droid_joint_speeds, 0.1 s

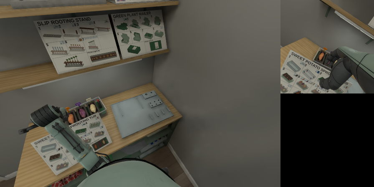R joints -37 26 116 -9 -108 20, 540 347 351, -6 10 -99, 97 25 -3, 60, tips 19 17 149, 31 96 150, 8 96 150, -14 49 79. Torso joints 826. Base. Camera 108 -22 948, 68 -19 -71, -27 -96 0

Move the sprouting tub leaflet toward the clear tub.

done
